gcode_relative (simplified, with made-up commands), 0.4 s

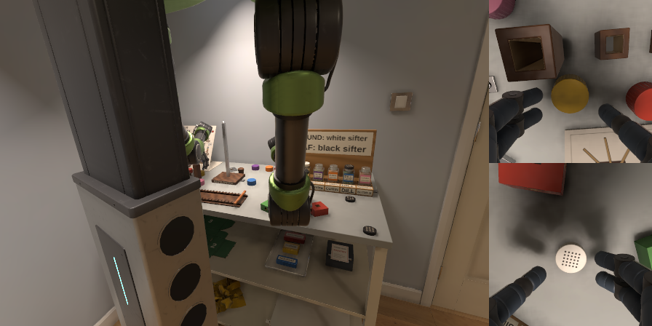R 521 -3 48, 0 0 -100, -91 42 0, 50, tips 0 -34 145, 12 33 147, -12 33 146. L 530 626 57, 0 0 -100, -10 100 0, 57, tips 0 38 145, 12 -37 147, -12 -37 147. Base. Camera -277 -403 478, 73 61 -31, 63 -78 -6

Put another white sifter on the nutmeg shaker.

T1 G91 G1 X0.4 Y-0.1 Z-25.3 A0.0 B0.0 C0.0 S41.5
T1 M100 (thumb) 0.0 4.9 0.0
T1 M100 (index) 0.0 -5.3 -0.1
T1 M100 (middle) 0.0 -4.4 0.0
T2 G91 G1 X-0.2 Y0.9 Z-24.6 A0.5 B0.1 C0.0 S48.4
T2 M100 (thumb) 0.0 -5.4 0.0
T2 M100 (index) 0.0 5.4 0.0
T2 M100 (middle) 0.0 5.4 0.0
